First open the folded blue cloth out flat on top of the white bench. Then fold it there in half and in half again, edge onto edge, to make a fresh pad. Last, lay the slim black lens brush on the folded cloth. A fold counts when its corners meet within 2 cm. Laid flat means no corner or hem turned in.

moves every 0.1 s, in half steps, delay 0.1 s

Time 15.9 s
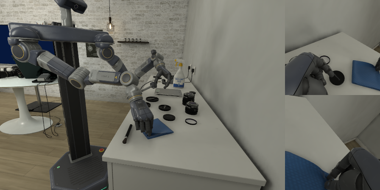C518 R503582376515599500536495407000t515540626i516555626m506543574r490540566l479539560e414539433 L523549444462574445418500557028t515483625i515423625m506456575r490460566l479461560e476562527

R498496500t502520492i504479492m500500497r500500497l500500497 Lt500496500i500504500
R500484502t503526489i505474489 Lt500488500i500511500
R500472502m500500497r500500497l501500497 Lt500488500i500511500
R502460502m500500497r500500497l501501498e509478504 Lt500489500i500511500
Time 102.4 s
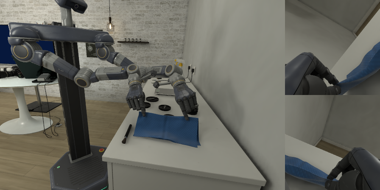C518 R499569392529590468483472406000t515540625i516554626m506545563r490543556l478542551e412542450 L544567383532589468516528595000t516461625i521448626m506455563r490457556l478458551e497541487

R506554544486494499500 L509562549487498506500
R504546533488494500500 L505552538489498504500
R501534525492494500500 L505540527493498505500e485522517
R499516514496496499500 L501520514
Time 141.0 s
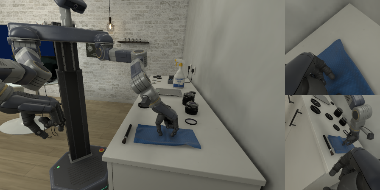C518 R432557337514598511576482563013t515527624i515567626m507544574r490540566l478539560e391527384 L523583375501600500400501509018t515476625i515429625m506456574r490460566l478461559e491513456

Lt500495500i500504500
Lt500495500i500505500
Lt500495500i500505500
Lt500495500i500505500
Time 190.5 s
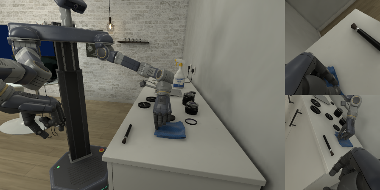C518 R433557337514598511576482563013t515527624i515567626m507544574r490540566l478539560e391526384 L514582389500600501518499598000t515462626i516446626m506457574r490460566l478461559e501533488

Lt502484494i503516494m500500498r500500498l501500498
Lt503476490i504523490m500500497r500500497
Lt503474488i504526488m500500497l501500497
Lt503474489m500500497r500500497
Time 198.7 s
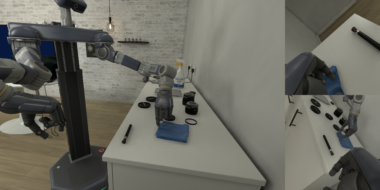C518 R433557337514598511576482563013t515527624i515567626m507544574r490540566l478539560e391526384 L516576391501600498522502598015t515475624i515432626m506457574r491460566l479461559e501532491

L501496541476474500500
L501498541476472500500
L499500540476472498500
L499498540476474498500
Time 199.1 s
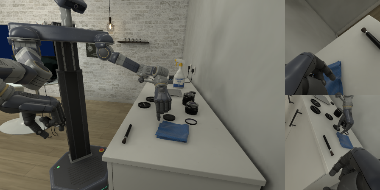C518 R433557337514598511576482563013t515527624i515567626m507544574r490540566l478539560e391526384 L516575399503598480502520598015t515475624i515432626m506457574r491460566l479461559e498541509

L498498542476474500500
L498500542476472500500
L499500540476472498500
L498500534478476498500
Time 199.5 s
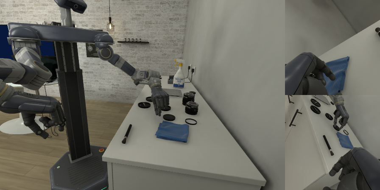C518 R433557337514598511576482563013t515527624i515567626m507544574r490540566l478539560e391526384 L517575408510592463482538591015t515475624i515432626m506457574r491460566l479461559e487553524

L499500528482482499500
L499498516490490500500
hold
L498500502
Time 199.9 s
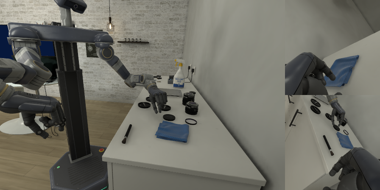C518 R433557337514598511576482563013t515527624i515567626m507544574r490540566l478539560e391526383 L517574413517586453470550581015t515475624i515432626m506457574r491460566l479461559e474563529

hold
L500502500
L507510487494496497500
L515518474489494494500
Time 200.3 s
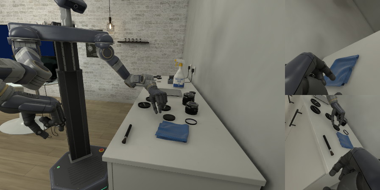C518 R433557337514598511576482563013t515527624i515567626m507544574r490540566l478539560e391526383 L518575413518586452470551581015t515475624i515432626m506457574r491460566l479461559e474563529

L518520471489494494500e496514477
L517518473489494496500e498510479
L510512478e502506480
L507506483e507502483
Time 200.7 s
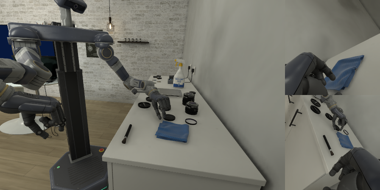C518 R433557337514598511576482563013t515527624i515567626m507544574r490540566l478539560e391526384 L522579406522581446468558575015t515475624i515432626m506457574r491460566l479461559e472566525

L505500485498498498500e511500484
L505498487e511498486
L501498492500500500500e506498489
hold
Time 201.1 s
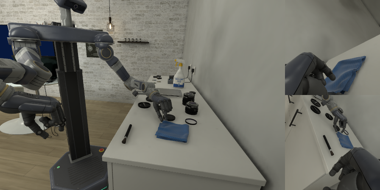C518 R433557337514598511576482563013t515527624i515567626m507544574r490540566l478539560e391526384 L523580403524581446468559574015t515475624i515432626m506457574r491460566l479461559e474566521

hold
hold
L500500500511500504500t500495500i500505500
L501502496524500511500
L499502494530500514500t500495500i500506500
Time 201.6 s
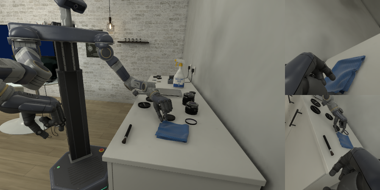C518 R433557337514598511576482563013t515527624i515567626m507544574r490540566l478539560e391526384 L524580403522583449467556576014t515474624i515433626m506457574r491460566l479461559e475565520

L499500496528500511500t500496500i500506500
L500498498523500508500t500496500i500506500
L498498500517500507500t500496500i501506500
L498498502509500504500t500496500i501506500
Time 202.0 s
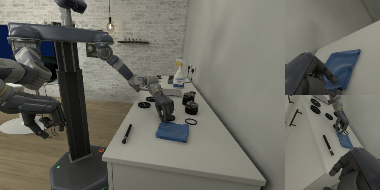C518 R433557337514598511576482563013t515527624i515567626m507544574r490540566l478539560e391526384 L524581402514594467463535586004t515468624i516440626m506457574r491460566l479461559e484559514

L497498504t500496500i501506500
L495500505t500496500i501506499
L495500505t500496500i501507498
L497500504t500496500i501506498
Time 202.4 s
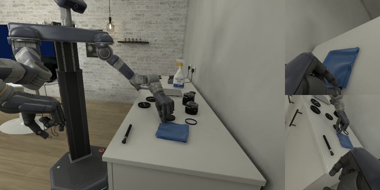C518 R433557337514598511576482563013t515527624i515567626m507544574r490540566l478539560e391526384 L523581403512595472462531587000t515463624i517447626m506457574r491460566l479461559e485558513

L497500504t499495500i500504499
Lt499493500
Lt500492499
Lt500491499
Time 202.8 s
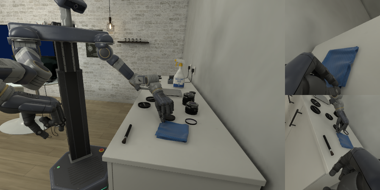C518 R433557337514598511576482563013t515527624i515567626m507544574r490540566l478539560e391526384 L523582403512595471462531587000t515462626i516448626m506457574r491460566l479461559e485558514

Lt501493497i501506498
L498494500t501488495i502512496m500500498r499500498l500500499
L499482496t502481493i504519492m500500497r500500497l501500497
L498468489t502480493i504519492
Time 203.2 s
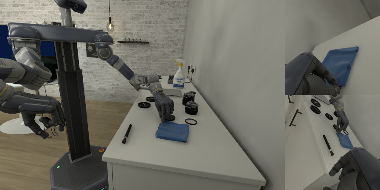C518 R433557337514598511576482563013t515527624i515567626m507544574r490540566l478539560e391526384 L523581403512595471462531587000t515460626i516447626m506457574r490460565l478461559e485558514

L499460484m500500497r500500497l501499497
L500456480i503517493m500500497r500500497l501499498
L500460476m500500497l500500498e527470475
L501464472m500500497r500500497l500500498
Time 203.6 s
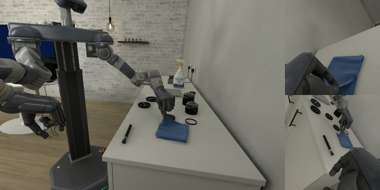C518 R433557337514598511576482563013t515527624i515567626m507544574r490540566l478539560e391526384 L523573400512595472462531587000t512458625i517449625m506456570r490460561l479460555e489554510

L503468474m500500497l500500498
L502474478t506484495m501500497r500499497l500499498
L500486488m501500497l500499498
L498494498t505500500i498499500m500499498r499499499
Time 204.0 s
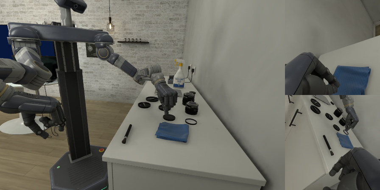C518 R433557337514598511576482563013t515527624i515567626m507544574r490540566l478539560e391526384 L524567394512595472462531587000t510456624i519451625m506456566r490459558l479460553e494549505

L498498502t505501500m500500503r499500503l500500502
Lt505494498i499506498m500500505r500500505l500501504
Lt505490497i501509497m500500502r500500502l500500502
Lt504495499i500504499r500499499
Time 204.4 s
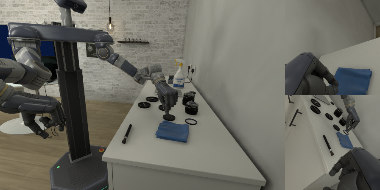C518 R433557337514598511576482563013t515527624i515567626m507544574r490540566l478539560e391526384 L524566393512595471462531587000t511458625i517449626m507456567r490459560l478460554e494549504

L498500502t504497499i501502499m499500500r500500499l501500500
Lt504498499i501500500m500500503r500500502l501501502
Lt504499499i501499500m500500504r500501504l501501503
Lm500500504r500501504l500501503
Lt503498500i499498501m500500503r500501503l500500503
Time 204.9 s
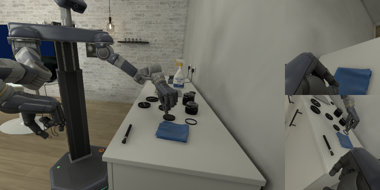C518 R433557337514598511576482563013t515527624i515567626m507544574r490540566l478539560e391526384 L524566393512595471462531587000t511460625i518450625m506456570r490459562l479460556e494549504

Lm500500503r500500502l500500502
Lt503496499i500499500
Lt503494498i501504499m500500499r500500499l500500499
L497502504498500500500i501504499m500500498r500500498
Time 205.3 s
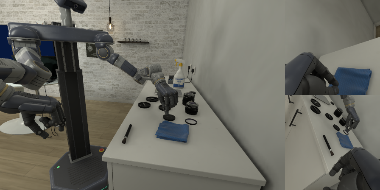C518 R433557337514598511576482563013t515527624i515567626m507544574r490540566l478539560e391526384 L524566393512595471462531587000t512459625i517448626m506456574r490460565l479461559e494549504

L495510517493504497500t502501499i500499500r500500499
L490518533485508495500t502510500i499488501m500500501r500500501l501500501
L488522543477510494500t502514500i499486500m500500502r500500502
L487526546475510491500i498484500e445546563
